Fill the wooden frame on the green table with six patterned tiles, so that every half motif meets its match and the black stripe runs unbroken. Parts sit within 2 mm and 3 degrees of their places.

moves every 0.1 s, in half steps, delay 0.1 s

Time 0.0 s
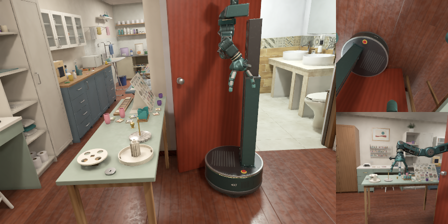C520 R597583553500600500403500523148t500416653i573542653m427542653e596540620

hold
B500500504
B500500516
B500500532
R504500499 B500500547
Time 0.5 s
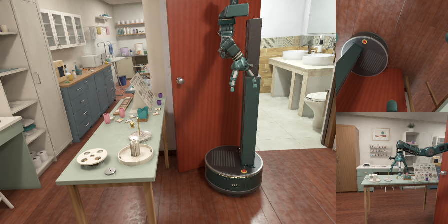C520 R600583552500600500402500521148t500416653i573542653m427542653e597540619

B500500558
B500500566
B500500570
B500500570
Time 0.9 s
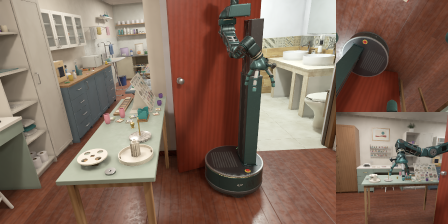C520 R627584548500600500400500503148t500416653i573542653m427542653e610540614

B500500567
B500500560
B500500548
B500500535
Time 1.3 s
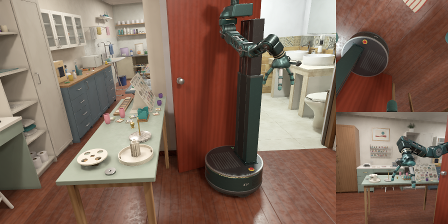C520 R655584549500600500401500483148t500416653i573542653m427542653e626540610

B500500519
B502500509
R494500501 B510500510
B523500523
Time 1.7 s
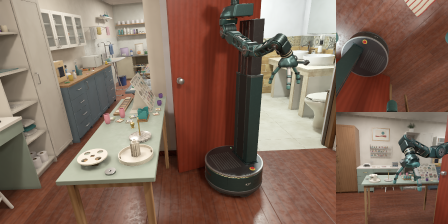C520 R663583550500600500402500478148t500416653i573542653m427542653e632540610

R496500499 B536501537
B546502549
B554503557
R497500497 B560503563
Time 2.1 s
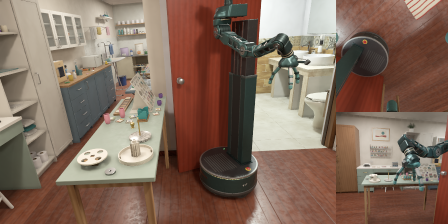C520 R663583550500600500406500466148t500416653i573542653m427542653e627540606

R501500499 B563504566
B564504567
B562504564
B557503558
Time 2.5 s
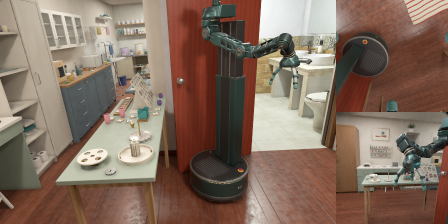C520 R665583550500600500414500448148t500416653i573542653m427542653e619540598

B549503550
B540502541
R505500504 B528501529
R504500503 B515501515
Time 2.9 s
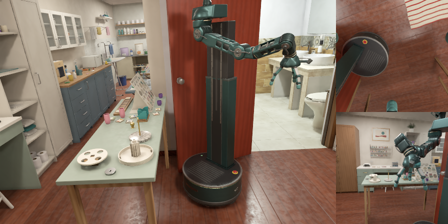C520 R666583550500600500423500436148t500416653i573542653m427542653e613540590

R502500504
hold
hold
hold
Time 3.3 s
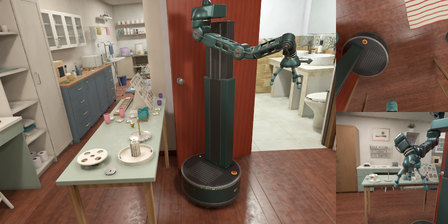C520 R666583550500600500424500435148t500416653i573542653m427542653e612540589

hold
hold
hold
hold
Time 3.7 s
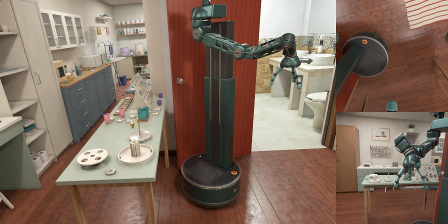C520 R666584550500600500424500435148t500416653i573542653m427542653e612540589

R487508497490498498500t500502500i498499500m502499500
R470520490480494497500t500508500i493496500m507496500
R449532488470492498500t500512500i490494500m510494500
R434538489461492495500t500511500i490494500m510494500
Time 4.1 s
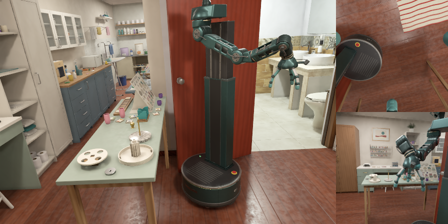C520 R662586548502599490426495433141t500421653i568539653m432539653e610547591

R418544493454490494500t500508500i491495500m509495500
R405544495446486496500t500505500i491495500m509495500
R394540498444482500500t500505500i491495500m509495500
R382536502445476503500t500506500i491495500m509495500
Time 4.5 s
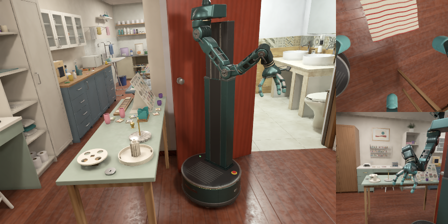C520 R644596546508589456431473433116t500432653i557533653m443533653e596571603

R374530508449472510500t500507500i491495500m509495500
R371526512452470516500t500508500i490494500m510494500
R371520517456468523500t500508500i490494500m510494500
R371514521462466526500t500508500i490494500m510494500
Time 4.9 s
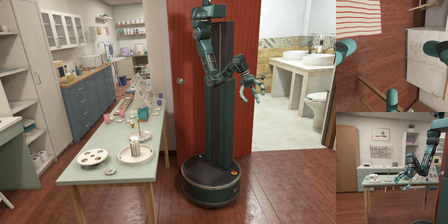C520 R616601547515568428449443435094t500440653i546526653m454526653e577589622

R372510523465464529500t500508500i496498500m504498500
R373508525469466532500t500508500i495497500m505497500
R373506529474468536500t500509500
R373502534477468539500t500502499i495497499m505497499
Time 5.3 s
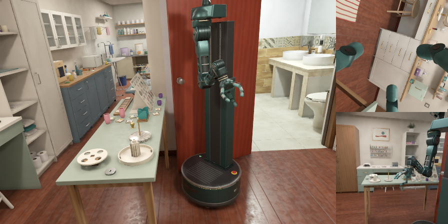C520 R589603552522553418481420443076t500450653i539522653m461522653e563595641

R375502537482468539500t500512498i482490495m518490495
R377502541486468539500t500504500i499500500m500500499
R380504546489470539500t500508499i494496499m506496499
R382504551493472539500t500499501i509505502m491505502
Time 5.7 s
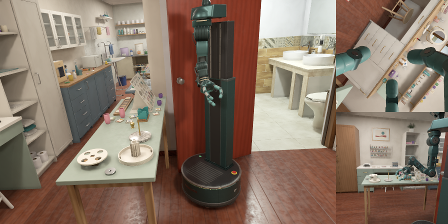C520 R562603561528549418518413454056t500459652i530517651m470517651e561596654

R384506559498472539500
R388508566501476538500
R394512574507480535500
R402512582510482533500
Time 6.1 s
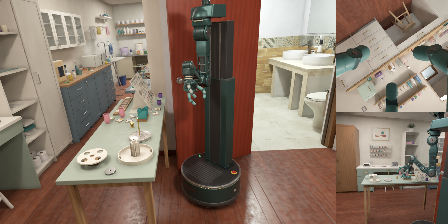C520 R538605576530556423549422462067t500458653i536521652m464521652e564595656

R411512589513486529500
R416514595515490526500
R423516600518494522500
R429518606519498519500
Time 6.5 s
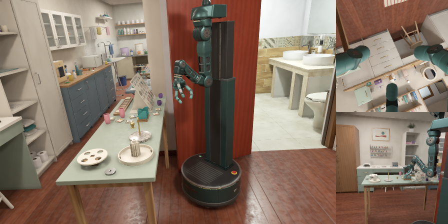C520 R520608596524569432568438461068t500458653i536521652m463521652e565595653

R436518612522500516500
R441518613524502512500
R444518614524504508500
R448518617525504505500
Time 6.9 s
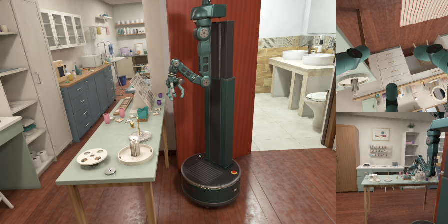C520 R507613621517581444573452452068t500458653i536521652m463521652e564596651

R451516619526506502500
R452516621525506501500
R454516620524508499500
R457516621523508497500
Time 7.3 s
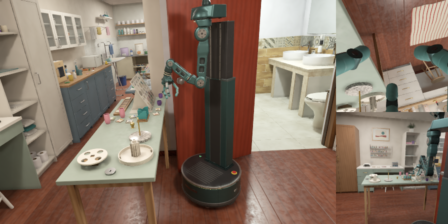C520 R497617647514590459571462441068t500458653i536521652m463521652e556596651

R457514623524508494500
R458514625524508494500
R460512624522508495500
R461512626521508494500
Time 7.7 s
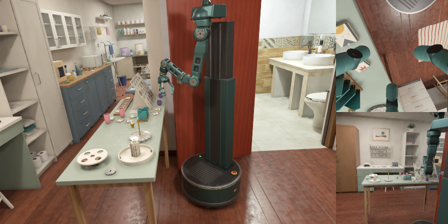C520 R489620674516595473566469432068t500458653i537521652m463521652e546594656

R464512626523510493500
R464512626523510493500
R464510626520508492500
R465508628520508492500
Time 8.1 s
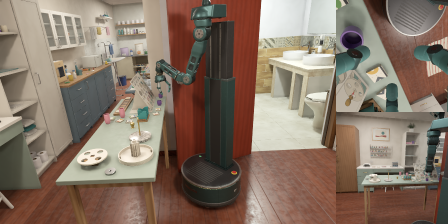C520 R483623701521597486560476423068t500458653i536521652m463521652e535591665

R466508623521508494500
R470508608518506495500
R477506586515504494500
R482502565512504496500
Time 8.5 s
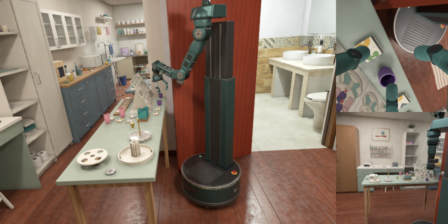C520 R477625726526596497554483418068t500458653i536521652m463521652e525584675

R485500541509502500500
hold
R497500504
hold
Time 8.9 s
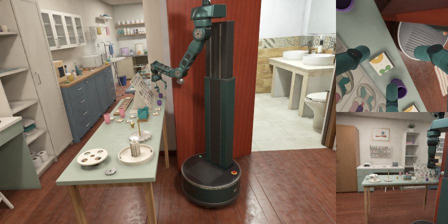C520 R476626734528596502553486416068t500458653i536521652m463521652e521580680

hold
R495516489
R492536480
R490550471
R489556470
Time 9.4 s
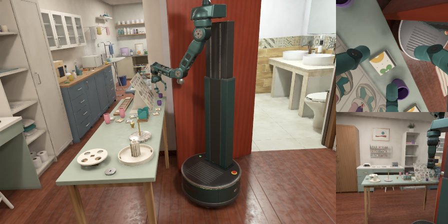C520 R475629732527596502553486416068t500458653i537521652m463521652e522581678

R490560471500502500500
R491560473
R494554483
R496546493
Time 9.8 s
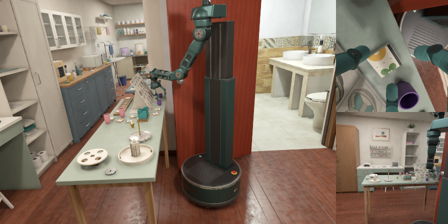C520 R472642726528596501552486416068t500458653i537521652m463521652e522582675

R499532498
R500518500
hold
hold
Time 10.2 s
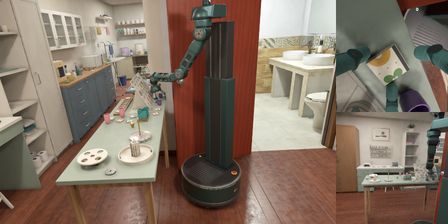C520 R472649725527596502552486416067t500459652i537521652m463521652e521582675

Rt500502500i498499500m502499500
Rt500508500i493496500m507496500
Rt500511500i490494500m510494500
Rt500502500i498499500m502499500
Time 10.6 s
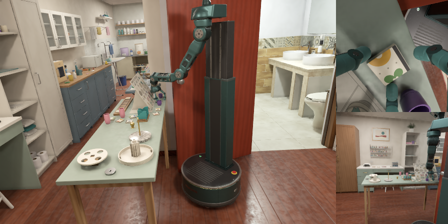C520 R472649725527596502553487416063t500461652i535520652m465520652e521582675

R504504498t500504499i495497498m505497499
Rt500507498i492496497m509495497
Rt500508498i490494497m510494497
Rt500509498i492495498m511494497
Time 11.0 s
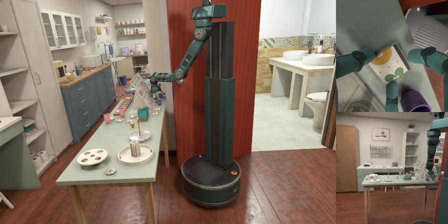C520 R472649725527596502553487416051t500465652i527516651m469518652e521582675

R504500498t500510498i495497499m511493497
R504484498
R502462499
R497434511500506504500
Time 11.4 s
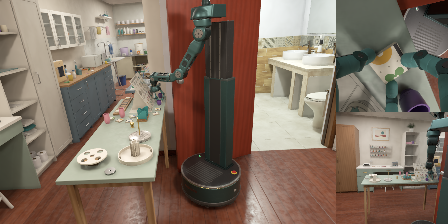C520 R472648725527596501552486416044t500467652i519511649m469518652e521582675

R495412521500512509500
R494394532499516512500
R495386539500520513500
R493382539499522512500
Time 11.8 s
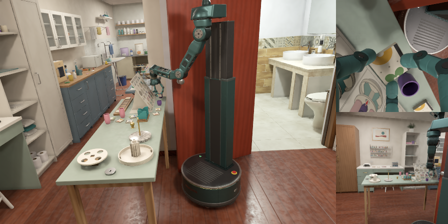C520 R471630729522598500547490412044t500467652i519511649m469518652e521581677

R495382539499524507500
R495380539499524503500
R497378538499524498500
R497378538499522494500
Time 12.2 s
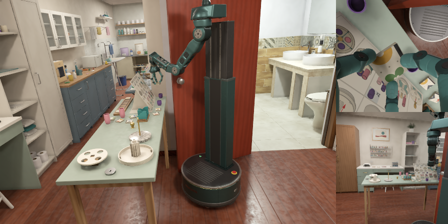C520 R470604737514599497531492405044t500467652i519511649m469518652e515573686

R498382535497520490500
R500392531496518488500
R501408524496516488500
R502430517497512490500
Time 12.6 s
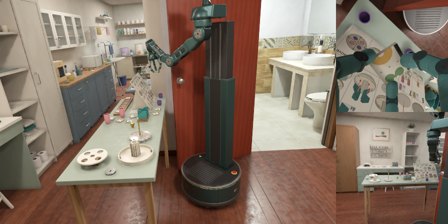C520 R469579745519598492516489402044t500467652i519511649m469518652e504556696

R501452511498508492500
R501474506
hold
hold
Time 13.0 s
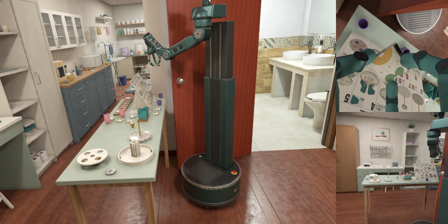C520 R470568747524596489509487401044t500467652i519511649m469518652e500545700

hold
B501500501
B505500506
B511500514
B517500519
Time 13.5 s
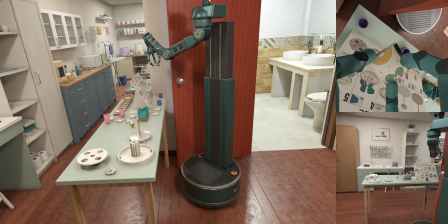C520 R469568746524596489510487401044t500467652i519511649m469518652e499545699

B522500521
R495500494 B527500526
B532500533
B537500540
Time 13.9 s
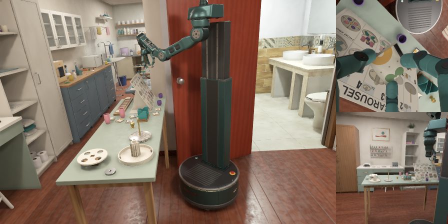C520 R454568729525596492519487403044t500467652i519511649m469518652e490545685

B541501546
B545501554
R498498492 B549501559
B553502565
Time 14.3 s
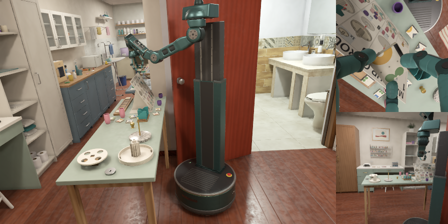C520 R433568697526596496534487407044t500467652i519511649m469518652e475545659

B556502571
B558503575
B560503579
B561504582
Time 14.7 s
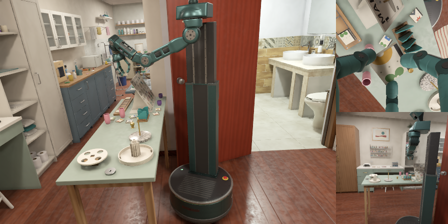C520 R413568648527596501552487416044t500467652i519511649m469518652e462545620

B562504583
B563504584
R504498499 B564505584
B564505585
